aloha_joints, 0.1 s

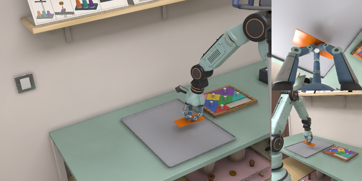R joints -15 20 111 3 27 105, 474 149 91, 21 12 -97, -3 -99 -13, 9, tips 0 -12 146, 11 6 145, -11 6 146. Torso joints 267. Base. Camera -688 1005 965, 80 -40 -45, -49 -87 -9
[-0.269, 0.353, 1.942, 0.048, 0.467, 1.836, 0.06, 0.000, -0.012, 0.146, 0.011, 0.006, 0.145, -0.011, 0.006, 0.146, 0.267, 0.000, 0.000, 0.000]

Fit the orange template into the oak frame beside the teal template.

[-0.153, 0.380, 1.884, 0.115, 0.511, 1.686, 0.00, 0.000, 0.001, 0.139, -0.006, -0.003, 0.135, 0.007, -0.004, 0.135, 0.267, 0.000, 0.000, 0.000]
